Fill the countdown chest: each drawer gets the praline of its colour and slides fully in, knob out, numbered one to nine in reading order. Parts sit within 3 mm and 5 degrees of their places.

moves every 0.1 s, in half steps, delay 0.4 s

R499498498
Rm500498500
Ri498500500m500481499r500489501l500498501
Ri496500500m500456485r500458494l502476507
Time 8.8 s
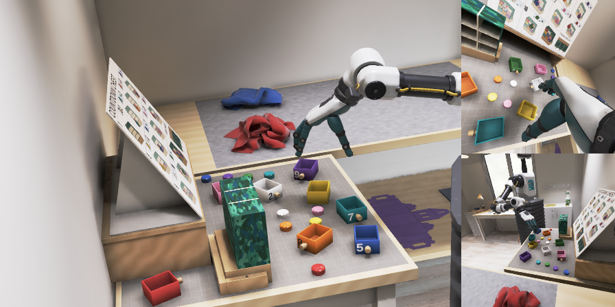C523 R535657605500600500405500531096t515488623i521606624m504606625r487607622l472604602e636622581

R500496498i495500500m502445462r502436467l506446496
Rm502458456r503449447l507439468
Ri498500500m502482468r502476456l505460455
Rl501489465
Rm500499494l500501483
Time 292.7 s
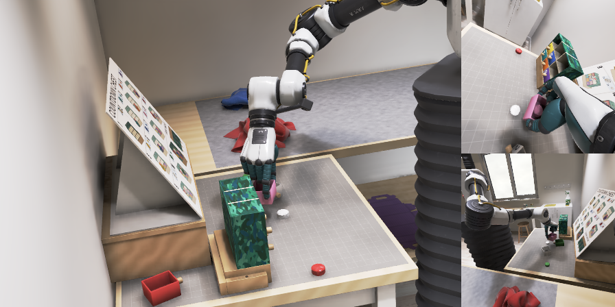C523 R504671595500600500472500404038t516510624i515581625m507545563r490542556l478541551e543605689

R520498495500506500500
hold
hold
R500498498
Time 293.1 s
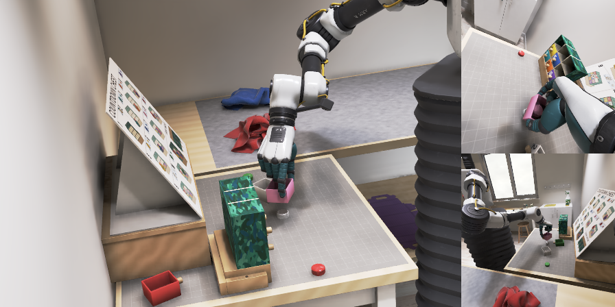C523 R513671595500600500463500407038t516510624i515581625m507545563r490542556l478541551e549609691

hold
hold
B501505497
Rt500519498r500501499 B503514492
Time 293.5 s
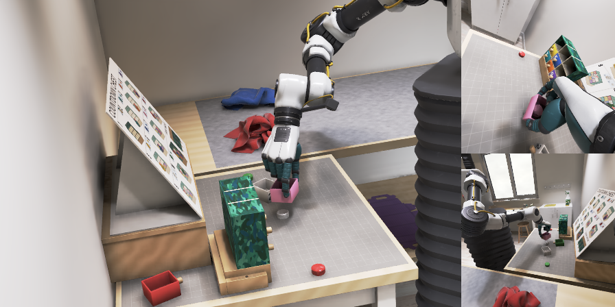C523 R514671595500600500462500407038t516510624i515581625m507545563r490542556l478541551e550610692

B506524485
B508534479
B510543473
B512551469
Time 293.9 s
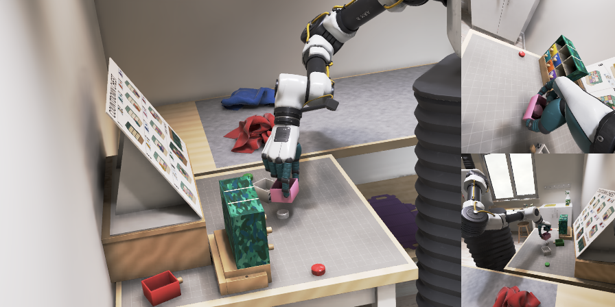C523 R515671595501600500461500408038t515510624i515581625m507545563r490543556l478541551e552610691

B515558465
B516563462
B517566459
B518567458
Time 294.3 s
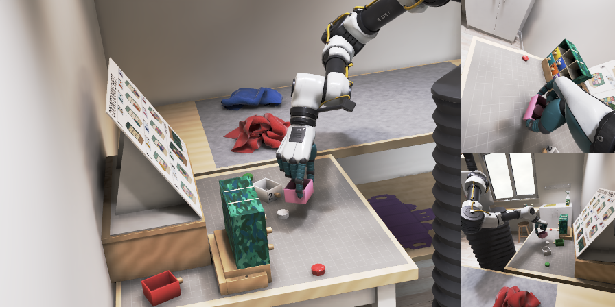C523 R525671590500600500455500411038t515510624i515581625m507545563r490543556l478541551e569611683

B518569457
B517568458
B517566459
B516561462
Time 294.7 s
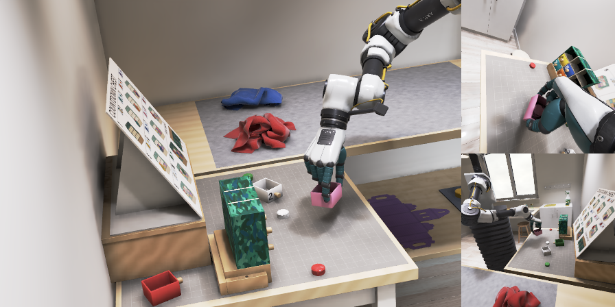C523 R542671579500600500444500417038t515510624i515581625m507545563r490543556l478541551e595610668

B514556465
B512549470
B510540476
B507531481
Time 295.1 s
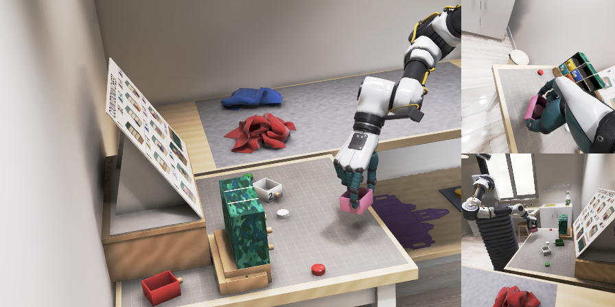C523 R556671568500600500435500424038t515510624i515581625m507545563r490543556l478541551e618610651

B505521487
B503511493
hold
hold
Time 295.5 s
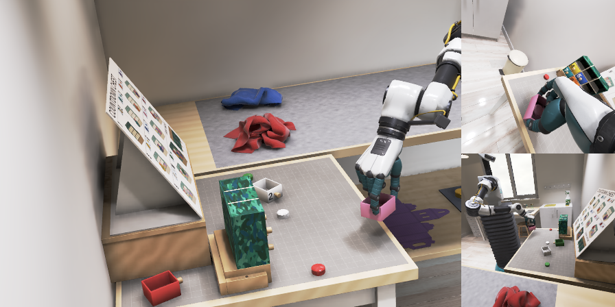C523 R562671561500600500430500429038t515510624i515581625m507545563r490543556l478541551e632610638

hold
hold
hold
hold
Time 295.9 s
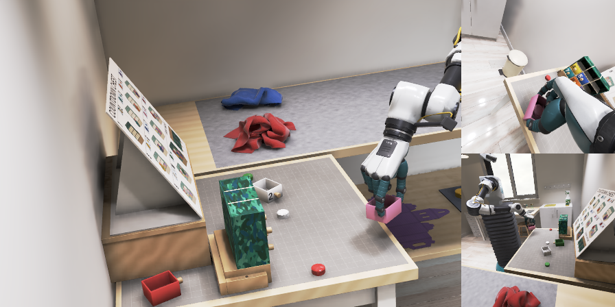C523 R563671561500600500429500429038t515510624i515581625m507545563r490543556l478541551e634610636

hold
hold
R499498498
R490498498500506500500
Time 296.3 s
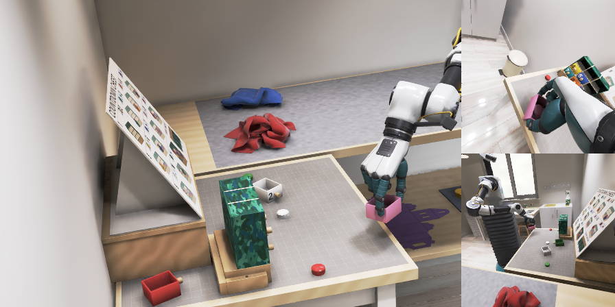C523 R563671561500600500429500429038t515510624i515581625m507545563r490543556l478541551e635610636

R478498499500512500500
R457498499500522500500
R440498501502530500500
R428498500502538500500
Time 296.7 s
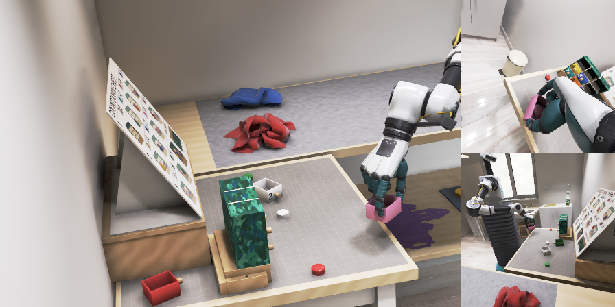C523 R563671561500600500428500430038t515510624i515581625m507545563r490543556l478541551e635612635

R423498501502540500500
R421498501500540502500
R423498503500540502500
R427498502502540500500
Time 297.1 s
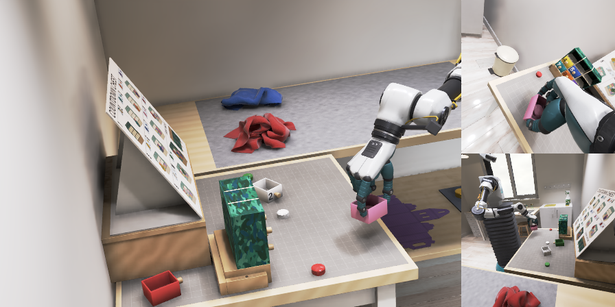C523 R551671561500600500416500446038t515510624i515581625m507545563r490543556l478541551e635625624

R434498502502536500500
R448498501501528502500
R465498501501518502500
R483496502501510502500
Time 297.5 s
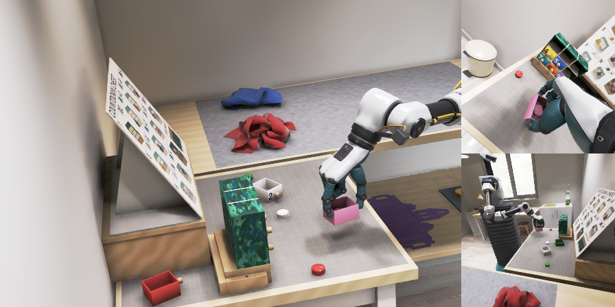C523 R536671562501600499404500471038t515510624i515581625m507545563r490543556l478541551e629636606

hold
R502496500
hold
hold
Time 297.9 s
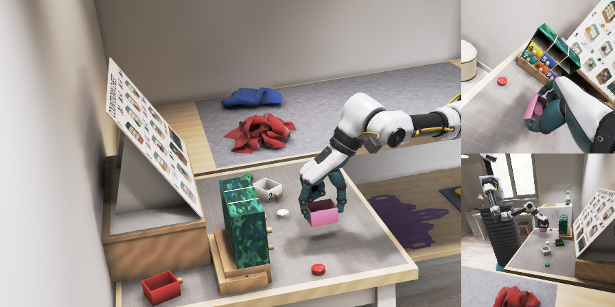C523 R527671563500600500401500486038t515510624i515581625m507545563r490543556l478541551e624639597

Rt502519498
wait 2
R500510498500502498500
R501526496502502499500
R501542496502502499500
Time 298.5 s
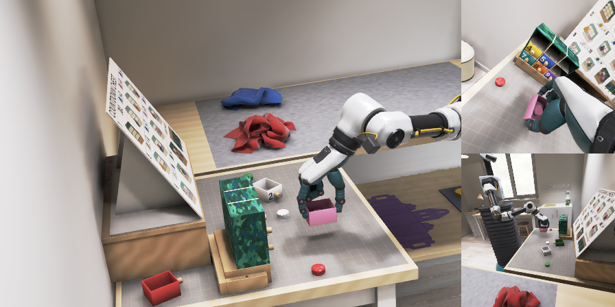C523 R527671563500600500401499486038t515510624i515581625m507545563r490543556l478541551e624639597

R501548496502502499500
R500542498
R500526498
R502514499
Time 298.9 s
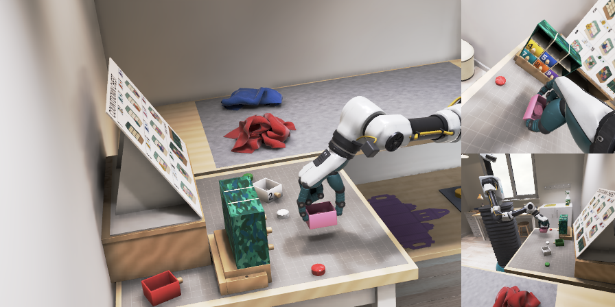C523 R527675562500600501401501487038t516510624i515581625m507545563r490543556l478541551e625641594

R502508499t501514499i501487499
Rt500505500i500496500
Rt500499500i500501500
Rt500497500i500503500
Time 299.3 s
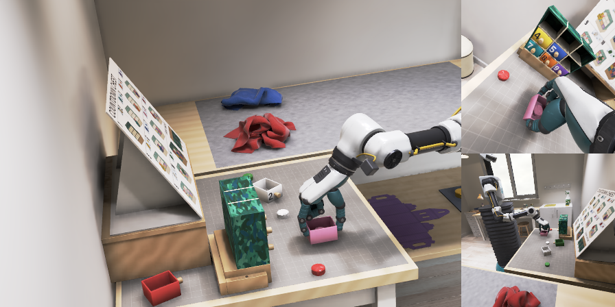C523 R527684562501600501401502488038t516510624i515581625m507545563r490543556l478541551e626642591

Rt500495500i500505500
Rt500493500i500508500m500499505r500498504l500499504
Rt500496500m500498507r500499503l500499503
Rt500499500i500503500m500499509r500498507l501498506
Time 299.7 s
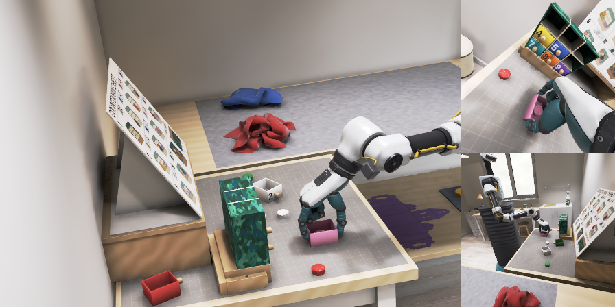C523 R527684562501600501401501488041t516508624i515583625m507545563r490543556l478541551e626642591

Rr500499504l500500503
Rm500501504l500500503
Rr500500502l500500502
Rr500500502
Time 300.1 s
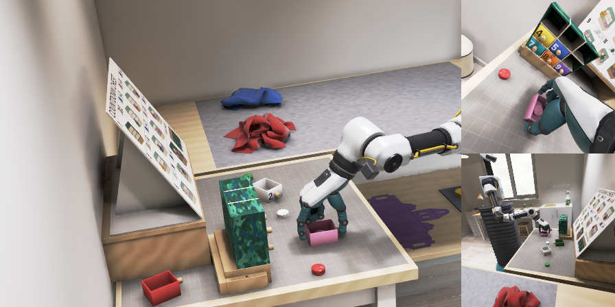C523 R527684562501600501401501488049t516503625i515590625m507543571r490541561l478540556e626642591

Rm500500501r500500502
Rr500500502l501500501
R502492500r500500502
R502484500
R502472500500504500500l500499501
R502458500500508502500
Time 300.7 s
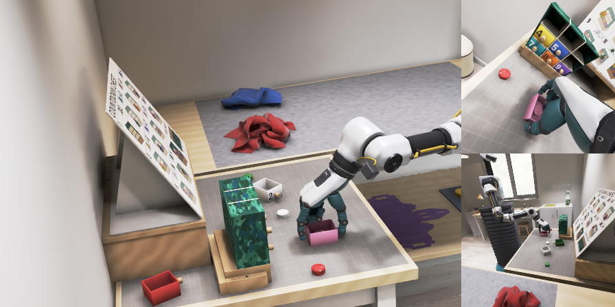C523 R527684562501600501401501488049t515503625i515590625m507544574r490540565l478540558e626642591

R502458500498514501500t500503500i500497500
R504466501494522500500t500508500i500492500m500500498r500500498l500500498
R505478503492530500500t500503500i500497500m499500500r499500500l501500500
R507488504492536500500t500499500i500502500m500500501r500500501
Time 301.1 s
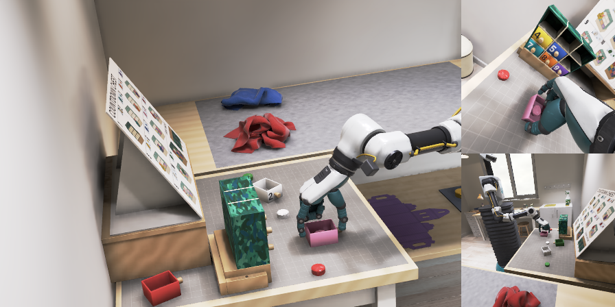C523 R527680562501600501400501490049t515503625i515590625m507544574r490540566l479539560e626641592

R507494504492538500500i500504500m500500501r500500501l500500501
R508494502491538502500
R507494504493538502500
R507496504493538502500
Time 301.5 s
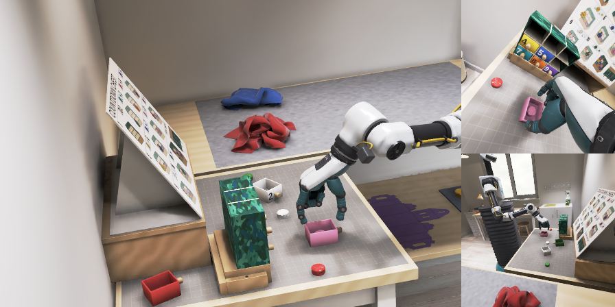C523 R528675563500600496401501510042t516508625i515586626m506544574r490540566l479539559e626642592

R507496504493538504500t500503500i500497500
R507496504493538504500t500508500i501492500m500500498r500500498l501501498
R510496502493538504500t500502500i500498500m500499500r500500499l501500500
R508494502493538504500t500499500i500502500m500500501r500500501
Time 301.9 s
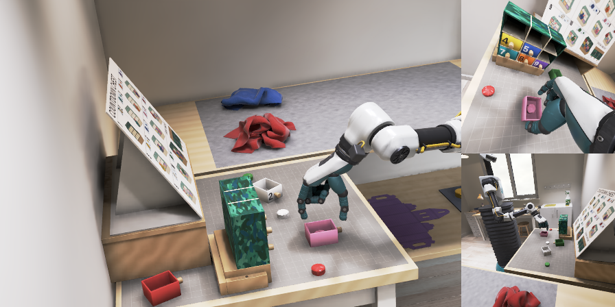C523 R529675564497599490407501537046t515505625i515588626m506544574r490540566l478539560e627643588

R510494502495538505500i499503500m500500501r500500501l500500501
R507494504494538507500
R507496504494538507500
R508496502494538507500
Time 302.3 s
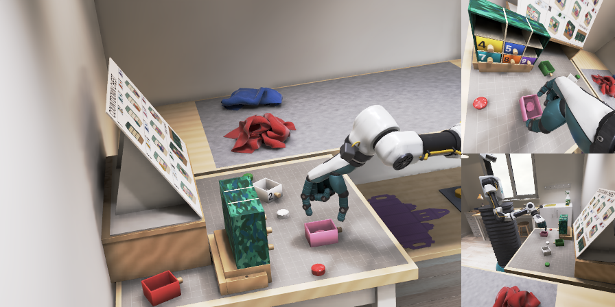C523 R530674565491599487418500558039t515510625i515584626m506543574r490540565l479539559e628645584

R510494502496538507500t500503500i501498500
R510496502496538507500t500508500i501492500m500500498r500500498l500500499
R510496502496538507500t500503500i501498500m499500500r499500500l501500500
R508494500498538508500t500499500i500502500m500500501r500500501l500500501
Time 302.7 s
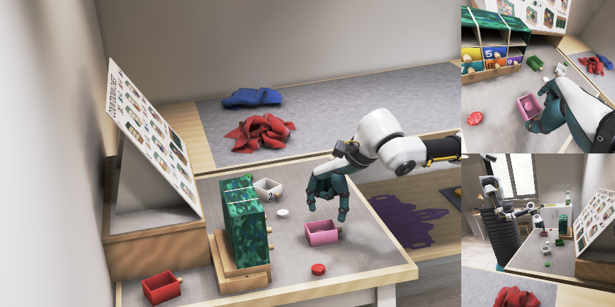C523 R531674566483598486437500578043t515507625i515586626m506544574r490540566l479539559e629646579

R508494502498538508500i500504500m500500501r500500501l500500501
R508496500498536508500
R506496501498530508500i500499500
R506496500500522506500
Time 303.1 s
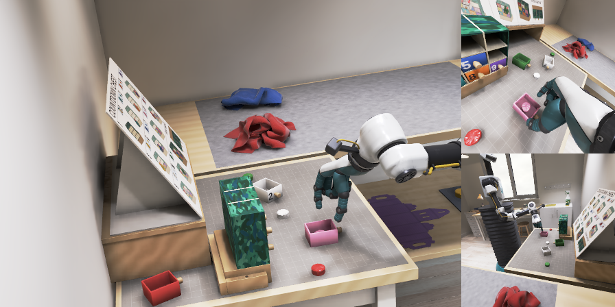C523 R532673566474596488460500592035t515512625i516582626m506544573r490540565l479539559e629646574

R504496499501512502500
Rt500501500
R500496500500502500500
hold
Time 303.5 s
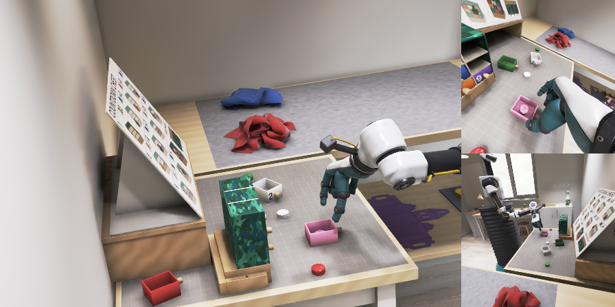C523 R533673567467594494482500598040t515509625i516584626m506544574r490540566l479539560e628646569

hold
hold
hold
hold
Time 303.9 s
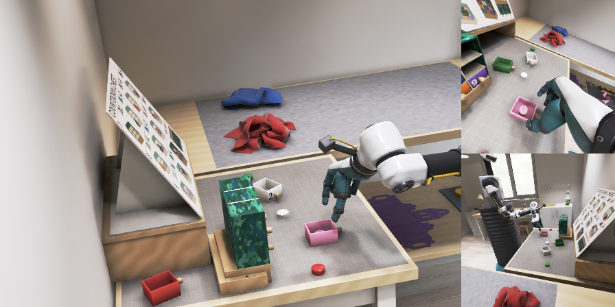C523 R533673567466594496487500599039t515510625i516584626m506544574r490540566l479539560e627646568

R502512499
R502530499498500501500
R504546499
R502550499
R502540499
R502524499
R502508499
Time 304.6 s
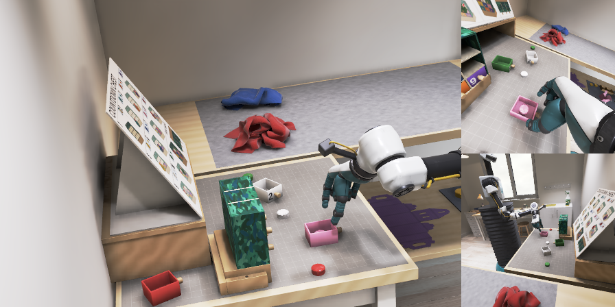C523 R533677567466594495487500599039t515510625i516584626m506544574r490540566l479539560e628647569

hold
hold
Rt500505500i500495500
Rt500509500
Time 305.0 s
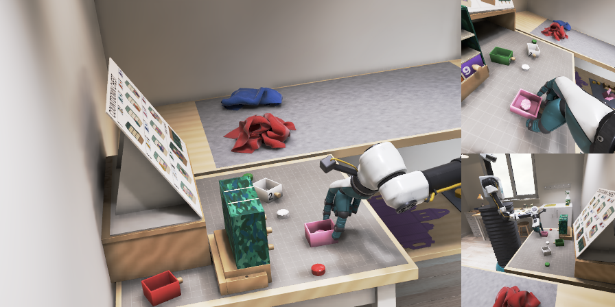C523 R533685567466594495487501599039t515510625i516584626m506544574r490540566l479539560e629647568

Rt500504500
Rt499503500i499495500
Ri500497500
Rt500508499i500491499m500500498r500500498l500500498
Rt501515497i501486497m500500497r500500497l501500497
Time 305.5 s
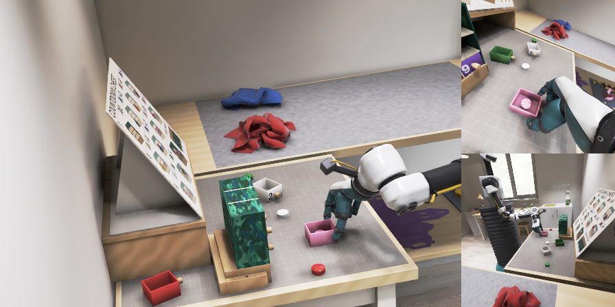C523 R533685567466594495487501599031t515515625i515579626m506544574r490540566l479539560e629647568

Rt502517497i502484497m500500497r500500497
Rt501519497i502482497m500500497r500500497l501501497
Rm500500497r500500497
Rm500500497r500500497l501500498
Rm500500497r500500497l500500498
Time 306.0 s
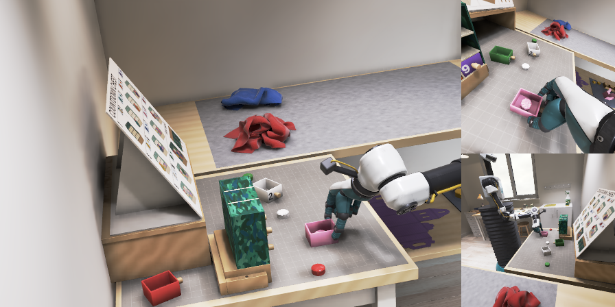C523 R533685567466594495487501599028t515517624i515576625m506544571r490540563l479539557e629647568

hold
Rm500500497r500501497l500500498
R500494498
R500486498t501517497i502483497m500500497l500501498
R500470500
R498452500502500500500t501516497m500501498r500501499
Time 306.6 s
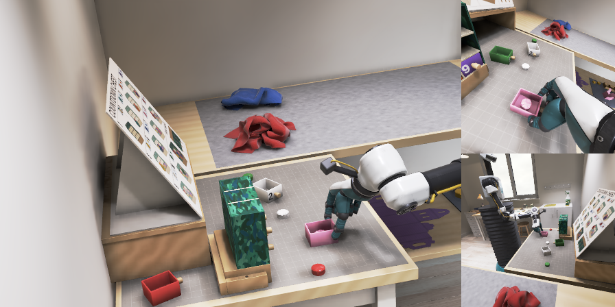C523 R533685567466594495487501599027t515518625i515576625m506544567r490540559l479540554e629647568

R490438499502502500500
R474428498501506504500t502517497i502482497l500501499
R457428499499508506500r499501499
R445438498500512508500
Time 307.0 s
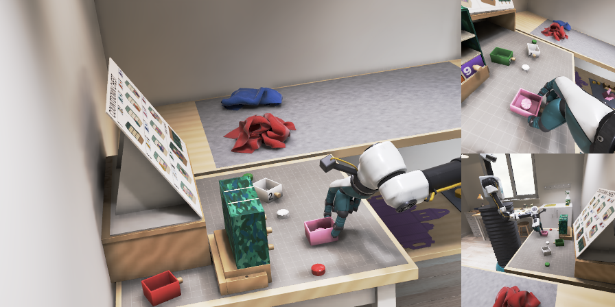C523 R533681567466594495487500599028t515518625i515576625m506544564r490541557l478541552e628647568

R447452499500512506500
R459468498500508506500
R477478500499504504500
R492488500t500516497i501484497r500501500
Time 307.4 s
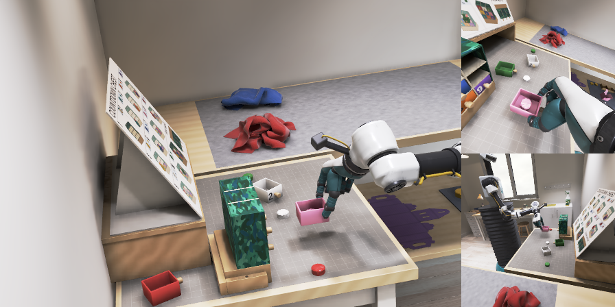C523 R526668567463593497491500600028t515518625i516576626m506545563r490542556l478542551e619642566

hold
hold
Rt501515497
hold
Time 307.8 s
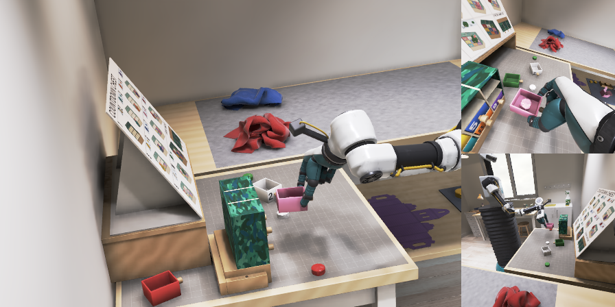C523 R518662567460592498496500600028t515518625i515576626m506545563r490543556l478542551e613639564

hold
R495500497499504510500t502517497
R485504494499506518500t502518497i502483497
R477508492500508523500
R473510491501508521500
R475508492500506516500
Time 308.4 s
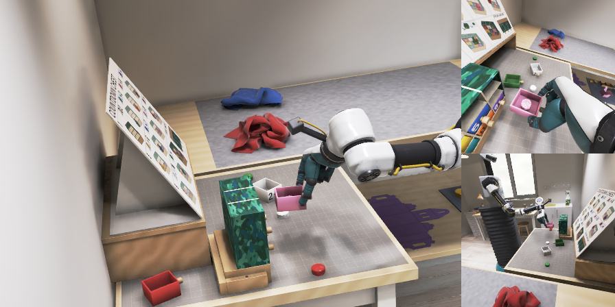C523 R518663567459591498496500600028t515517624i515576625m506545563r490543556l478542551e613639563

R479502493499504510500
R484498496
R488498497501500502500
R493500496
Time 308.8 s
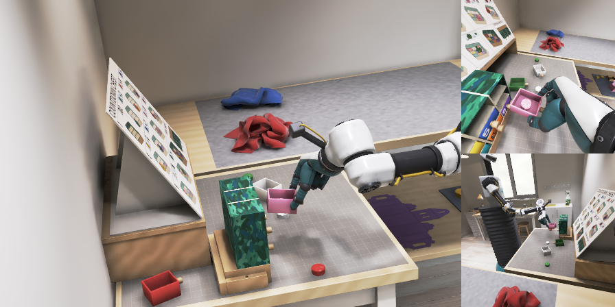C523 R512665566447585501502500600028t515518624i515576626m506545563r490543556l478542551e613639561

R496502493
R498504493
R500504494
hold
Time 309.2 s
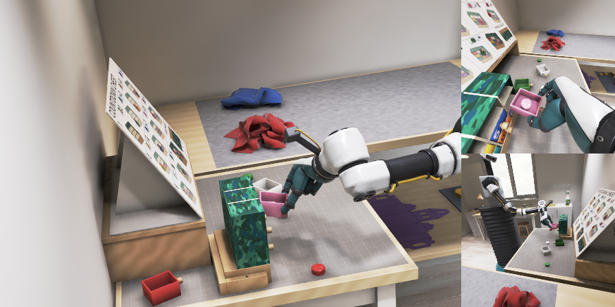C523 R508666565444583502503499600028t515518624i515576626m506545563r490543556l478542551e611637559

R500498498
R496494499499496496500
R493490502500494492500
R488484505500490485500
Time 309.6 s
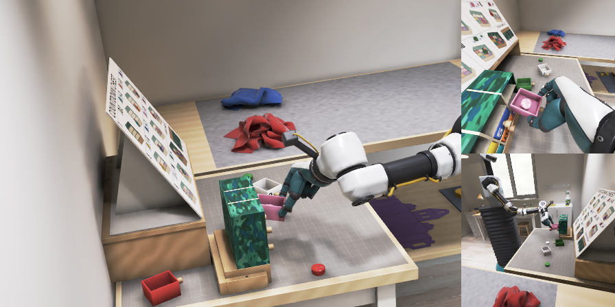C523 R507667564444583502503499600028t515518624i515576626m506545563r490543556l478542551e611637558

R484482506501486480500
R480480507501482478500
R482482508501482478500
R488486507501488486500t500517497
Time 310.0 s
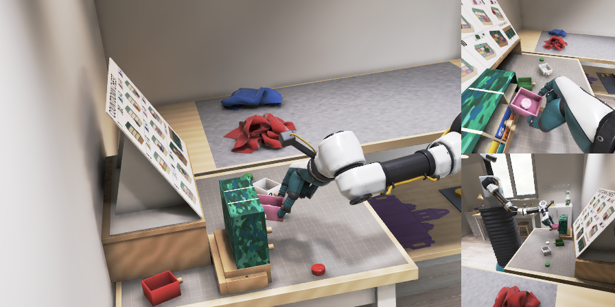C523 R506666564449586500499500600028t515518624i515576626m506545563r490543556l478542551e608635558

hold
hold
hold
hold
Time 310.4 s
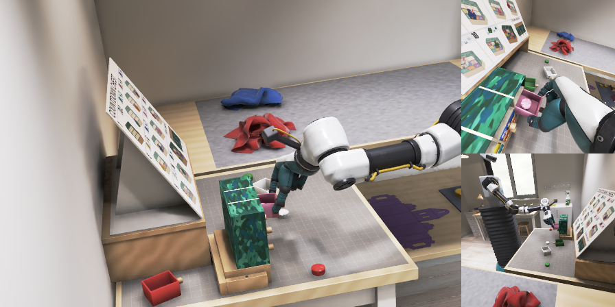C523 R502664566462592496488500599028t515518624i515576626m506545563r490543556l478542551e602630559

R496494499500498500500
R490494498499496498500
R484494498t502516497
R482496498
